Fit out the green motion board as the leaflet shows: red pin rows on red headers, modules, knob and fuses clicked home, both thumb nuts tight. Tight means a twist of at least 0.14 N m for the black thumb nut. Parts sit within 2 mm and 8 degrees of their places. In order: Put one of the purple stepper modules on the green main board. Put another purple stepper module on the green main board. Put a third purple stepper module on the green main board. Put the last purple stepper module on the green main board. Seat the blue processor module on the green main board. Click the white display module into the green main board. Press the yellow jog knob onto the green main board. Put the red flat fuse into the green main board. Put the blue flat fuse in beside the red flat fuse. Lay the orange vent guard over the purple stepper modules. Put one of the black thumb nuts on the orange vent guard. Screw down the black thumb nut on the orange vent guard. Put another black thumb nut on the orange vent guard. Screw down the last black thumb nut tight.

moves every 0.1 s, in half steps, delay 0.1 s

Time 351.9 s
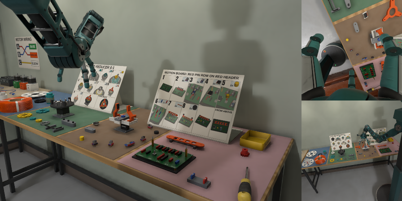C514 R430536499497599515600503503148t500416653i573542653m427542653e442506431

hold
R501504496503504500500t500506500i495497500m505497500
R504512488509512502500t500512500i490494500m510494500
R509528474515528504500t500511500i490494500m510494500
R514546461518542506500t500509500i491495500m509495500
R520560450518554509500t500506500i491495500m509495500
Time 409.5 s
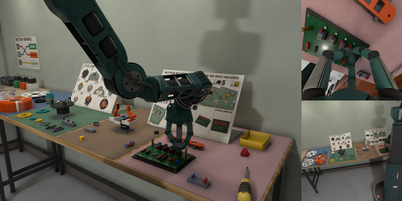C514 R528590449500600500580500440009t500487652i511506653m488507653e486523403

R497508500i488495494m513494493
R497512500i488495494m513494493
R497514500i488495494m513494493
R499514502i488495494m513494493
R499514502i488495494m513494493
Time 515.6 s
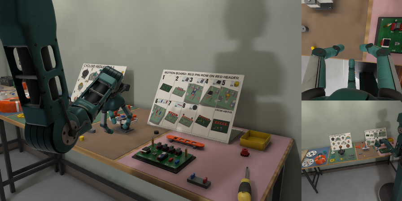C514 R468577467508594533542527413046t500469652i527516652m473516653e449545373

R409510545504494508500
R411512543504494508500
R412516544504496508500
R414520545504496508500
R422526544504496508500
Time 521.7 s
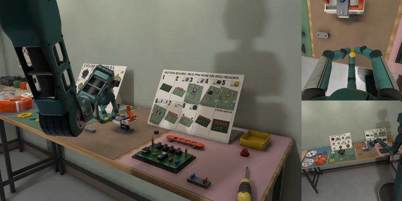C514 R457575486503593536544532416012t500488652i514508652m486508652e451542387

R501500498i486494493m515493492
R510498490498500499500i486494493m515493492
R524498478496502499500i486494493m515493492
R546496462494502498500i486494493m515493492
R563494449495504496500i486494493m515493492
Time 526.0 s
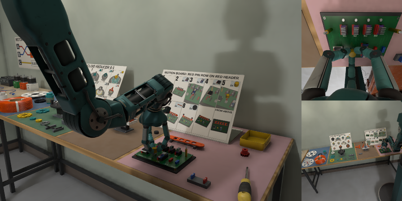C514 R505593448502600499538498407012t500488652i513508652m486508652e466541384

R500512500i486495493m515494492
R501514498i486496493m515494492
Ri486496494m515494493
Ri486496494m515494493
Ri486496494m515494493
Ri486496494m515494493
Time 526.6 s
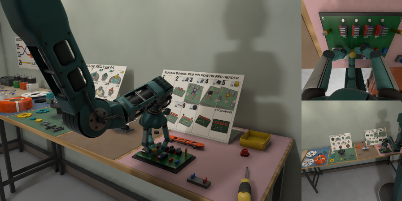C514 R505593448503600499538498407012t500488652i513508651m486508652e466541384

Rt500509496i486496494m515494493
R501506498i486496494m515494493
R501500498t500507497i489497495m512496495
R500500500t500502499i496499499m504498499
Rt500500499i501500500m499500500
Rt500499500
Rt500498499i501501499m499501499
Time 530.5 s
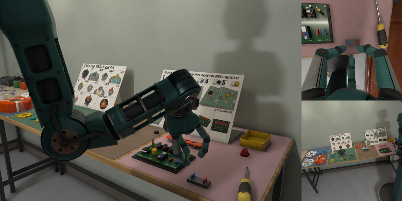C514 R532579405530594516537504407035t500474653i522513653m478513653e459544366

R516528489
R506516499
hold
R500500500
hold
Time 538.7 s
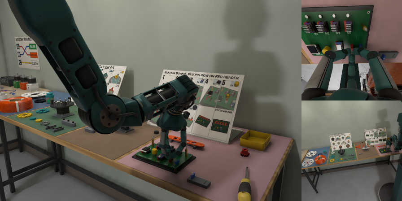C514 R518592436494600494535496406001t500491652i508505652m493504651e474538384

Rt500517490i479486484m518489487
R500508500i479487485m518489487
R500510500i479487485m518489487
Ri479486485m518489487
R502510501i480486485m518489487
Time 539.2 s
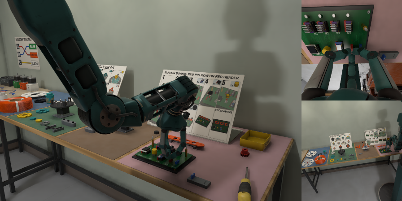C514 R518592435495600494535496406000t500491652i508505651m494504651e474538384

R502512501i479486485m518489487
R502512501i480486485m518489487
R502514501i480486485m518489487
Ri480486485m518489487
R500514500i480486485m518489487
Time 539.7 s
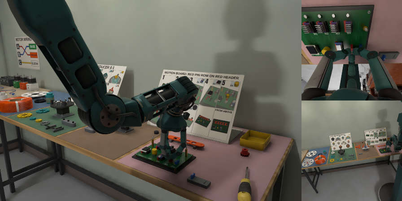C514 R518592436495600494535497406000t500491652i508505651m494504651e475538384

Ri480486485m518489487
R502514501i480486485m518489487
R502516501i480486485m518489487
Ri480486485m518489487
R502518501i480486485m518489487
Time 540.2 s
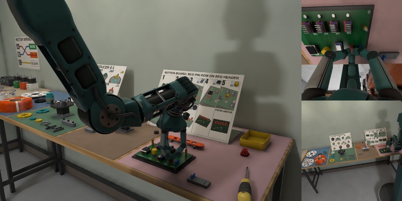C514 R518593436495600494535497406000t500491651i508505651m494504651e475538384

Ri480486485m518489487
R502518501m519489486
R502516501
hold
R502516501
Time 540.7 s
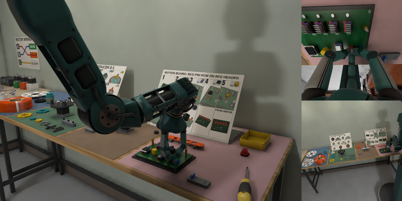C514 R518593435495600494535497406000t500491651i508505651m494504651e474538384

R502518501
hold
hold
R502512501
R502508501t500515491i481489486m518490487
R502504501t500513493i483490489m515491490
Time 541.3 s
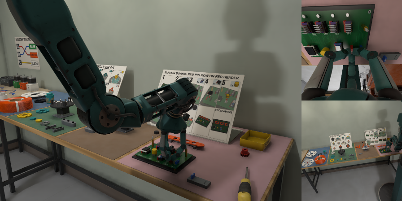C514 R518593435495600495535497406000t500491651i508505651m494504651e474538384

R502500501t500509495i488493493m511494493
Rt500503499i496497498m504498498
Rt500500499i500500499m499500500
Rt500499500i501500500
Rt500499499i501501499m499501499
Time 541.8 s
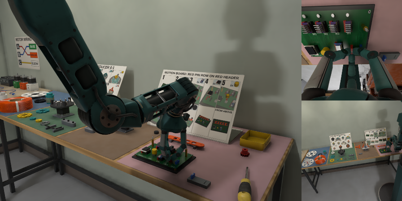C514 R518593435494600494535496406003t500490652i509505652m492504651e474538384

Rt500498500i501501500m498501500
Rt500495500i504502500m495503500
Rt500494501i505503501m494503501
Ri504502501
hold
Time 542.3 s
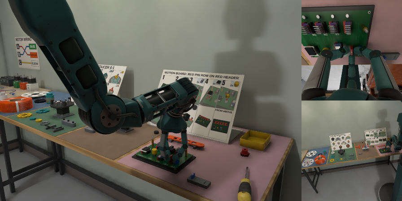C514 R519593436494600494535496406015t500484652i514508652m487508652e474538384

R500496500
R500486500
R500474500i501501500m499501500
R500462500502498497500
R502454497504498495500t500499500
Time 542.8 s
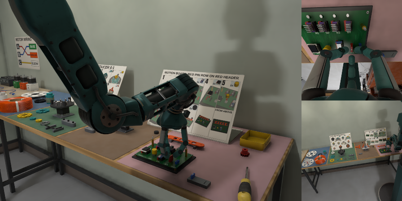C514 R519589436495600494535496407018t500482653i515509652m485509652e475538384

R504454488511500488500m499501500
R506460479517500480500
R508468473521500476500
R509474472521500476500
R506480475520498477500i501500500
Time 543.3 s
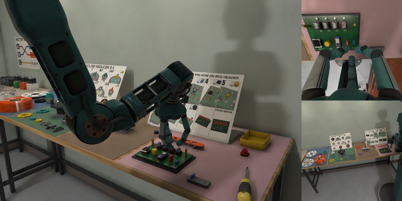C514 R521579431511599509536504407020t500481653i516509652m484509652e469541378

R506486479517498478500
R505492484513500482500
R504494488508500489500
hold
hold
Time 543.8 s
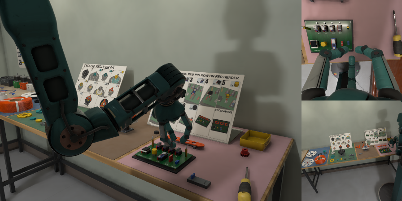C514 R523575427525594521538511408021t500481653i516509652m484509652e459544370

hold
hold
R501500486t500497500i502501500m498501500
R501502468498500499500t500493500i506503500m494503500
R506506445495500496500
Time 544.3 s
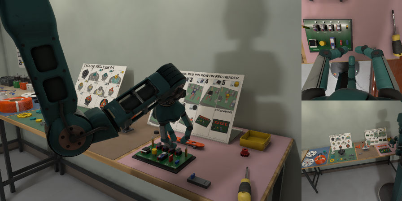C514 R523575425525594521538510408023t500480653i517510652m483510652e459544370

R509512427494500495500
R516526425492502497500
R518538436494500498500
R516540462497500498500
R512532487
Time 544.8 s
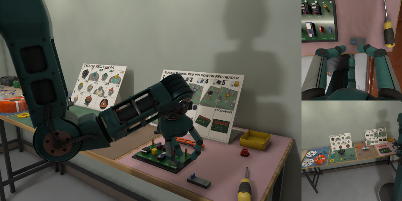C514 R527582408528594517538505408034t500475653i522513652m478513652e455545366

R507518498
hold
hold
hold
R502502501496500505500t500501500
R506506505492500511500t500503500i498499500m502499500
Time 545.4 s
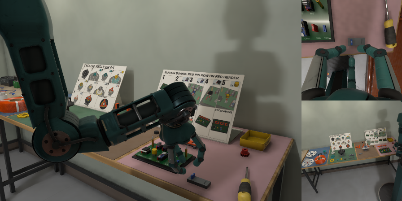C514 R528585407529594516538505408034t500475653i522513653m478513652e455545366

R513510510488500519500t500503499i497498499m502499499
R517514510486500525500t500504499i495497499m504498499
R519516512486500529500t500503500i496498500m503498500
R517516510486500529500t500503501
R511522508489500522500m502499501
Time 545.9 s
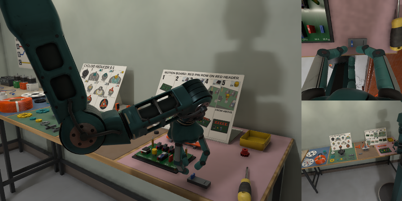C514 R531588409511599506537501407026t500479652i518510652m481511652e469542370

R506528505493500512500t500502499i497498499m502499499
R503530502496500505500t500504498i495497498m504498498
R502526501t500501500i500500501m501499500
R498516499t500499501i501501501
hold
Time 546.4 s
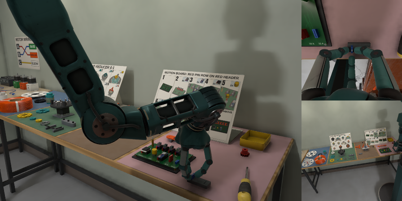C514 R532595410500600499537499407018t500483651i514508651m484509651e476539373

Rm500500501
Rt500503500i498499500m501499500
Rt500505500i496498500m504498500
Rt500505500
Rt500505500i496497500m504498500
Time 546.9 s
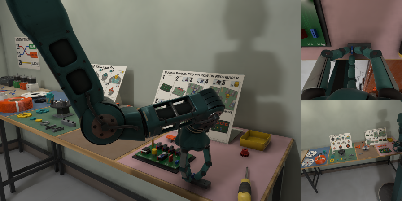C514 R532596410500600499537499407015t500485653i514508653m486508652e476540373

Rt500501500i496498500m504498500
Rt500500499m504498500
Rt500504498i497498498m502499498
Rt500505498i497498498m502499498
Rm502499499
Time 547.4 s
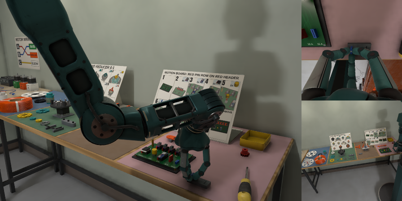C514 R532596410500600499537499407006t500488652i509505652m491505651e476540373

hold
hold
R502488501i497498498
R502476501m501500499
R500458503501500498500
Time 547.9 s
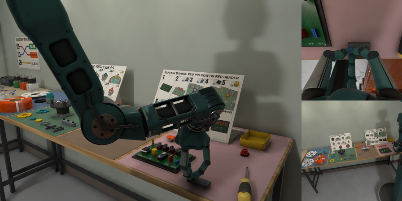C514 R532594410500600499537499407005t500489652i509505652m491505651e476540373

R496444505504500495500
R493440512509500484500
R488444519516500475500
R487456520519500472500
R490466520516500472500
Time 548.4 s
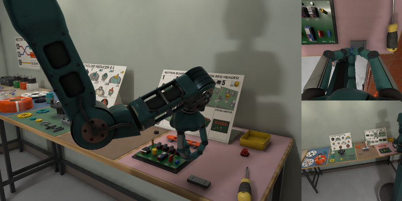C514 R531580413514599508537503407005t500489652i509505651m491505651e471541372

R492478517511500478500
R496488512508500486500
R498496506505500494500
hold
hold
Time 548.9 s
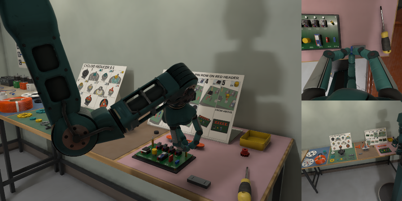C514 R530575417528595517538505408005t500489652i509505651m491505651e462544369

Ri498499499m502500499
R500500500
R498500506499498504500m502500499
R496500515494498511500m502501500
R494502528490500520500m502501500
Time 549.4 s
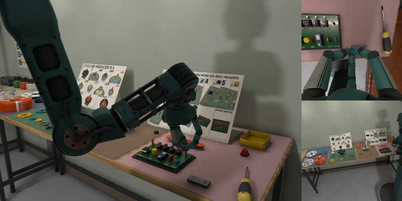C514 R530576418525595516538505408005t500489652i509505652m491505650e463544370

R490506540488500526500m502501500
R487510548486498529500m502501499
R487516548483498532500i497499499m502501499
R488526543484500531500m502501499
R488538536487500528500m502501499
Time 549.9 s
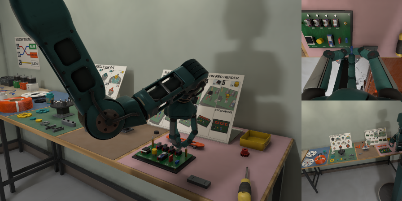C514 R526579428500600502538502408005t500489652i509505652m491505651e475539379

R490542520491500518500m502501499
R495542506m502501499
R498534499500500500500m502501499
R498526499m502501500
Rm502501500
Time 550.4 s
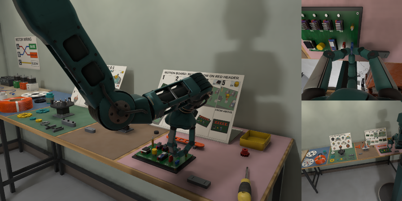C514 R524589432489599496538501407005t500489652i509505652m491505650e480536384

R500504500m502501500
Rm502501499
Rm502501499
R500500500t500503499i496498498m503501499
Rt500504498i495498497m504500498
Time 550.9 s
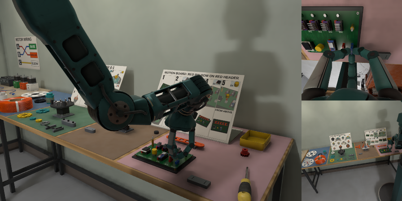C514 R524590432490599497538501407005t500489652i509505652m491505650e480536383

Ri495497497m504500498
R500502500t500505498m504500498
R500506500m504500499
R500506500m504500499
R500506500m504500499
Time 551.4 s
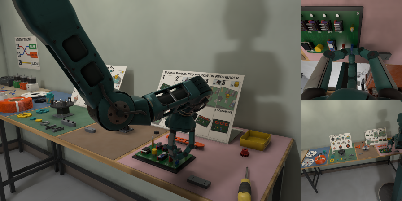C514 R524591432490599497538501407003t500489652i509505651m492505650e480536383

R500506500m504500498
R500508500i495498497m504501498
Ri494497497m504500498
Rt501505498i493497497m505500498
Rt501506497i493496496m506500497
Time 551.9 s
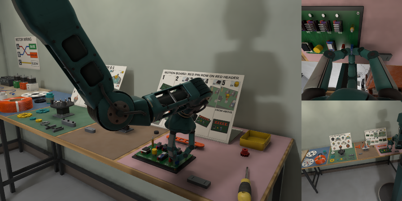C514 R524592432490599497538501407003t500489652i508505651m492505650e480536383

Rt501506497i492496496m507499497
Rt501508496i490495495m509498496
R500504500t501514492i484492490m516495491
R500506500t501517490i481490487m519493488
Rt501516491i481490487m518493489
R500506500t501516491i481490487m518494489
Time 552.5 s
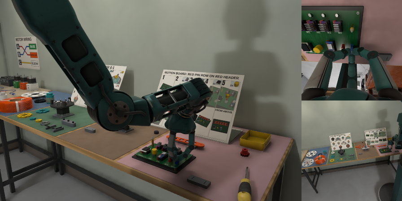C514 R524592432490599497538501407001t500490651i508504651m493504649e480536383

R500508500t501516491i481490487m518494489
Rt501516491i481490487m518494489
R502510501t501516491m518494489
Rt501516491m518494489
R500510500t501516491m518494489
R500512500t501516491m518494489
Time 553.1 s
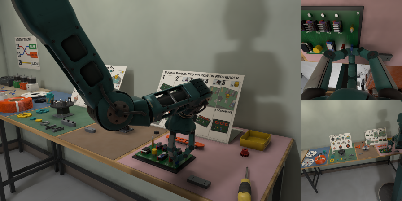C514 R524592432490599497538501408001t500491651i508504650m493504649e480536383

Rt501516490m518494489
R502512501t501516490m518495489
R502514501t501516490m518495489
Rt501516491i482490488m518495489
R500514500t501516491m518495489
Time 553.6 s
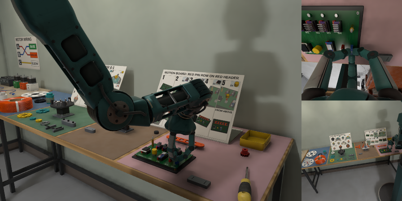C514 R524593432490599497538501408000t500491651i508504650m493504649e480536383

Rt501516491m518495489
R502516501t501516491m518495490
Rt501516491m518495490
R502516501t501516491m518495489
R502518501t501516491i482490488m518495489
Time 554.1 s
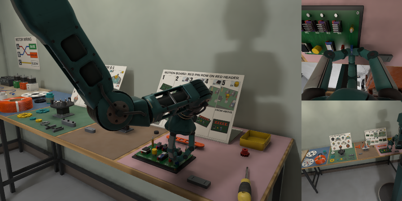C514 R524593432490599497538501408000t500491651i508504650m493504649e480536383

Rt501516491m518495489
R502518501i481489487m516491489
hold
R500520503
hold
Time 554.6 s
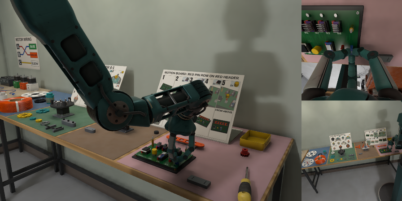C514 R524593432490599497538501408000t500491651i507504650m494504649e480536383

hold
R500520500500500500500
R498520499501500498500
R498518499502500497500
R498518499504500498500
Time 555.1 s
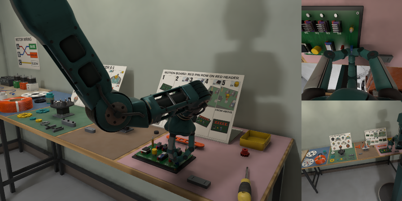C514 R524593431492600499538502408000t500490651i507504650m494504649e479537383

R498518499504500498500
R497518498502502497500
R497518498501502498500
R497518498501500498500
hold
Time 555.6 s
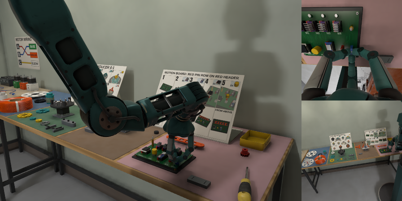C514 R524594431495600503537505407000t500490651i507504650m494504649e476538381

hold
R497518498500500500500
R497518498503500500500
R496518495504500498500
R496520495502500497500
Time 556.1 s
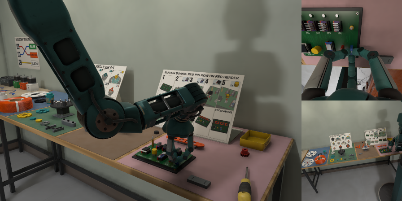C514 R523594431497600506538507408000t500490651i507504650m494504649e475539379

R496520495501500498500
R496520495501500498500
hold
hold
R498514496498502503500
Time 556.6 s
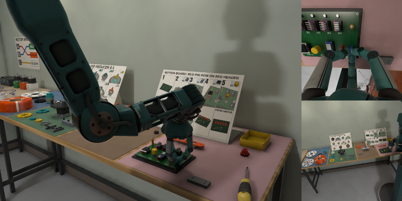C514 R523594431500600510538509408000t500490651i507504650m494504649e472540378

R500508497
R501504498
R501500498t500512494i486492491m512493492
Rt500504498i495497497m504497498
Rt500499500i500500499m499500500
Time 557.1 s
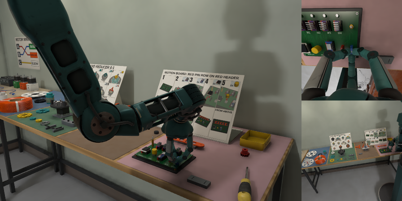C514 R523593431499600509538509408001t500490651i508504651m494504649e472540378

Ri501500500m499501500
Rt500499499i501501499m498501499
R500500500t500498500m498501500
Rt500498499i501501499m498501500
Rm499500500
R500498500
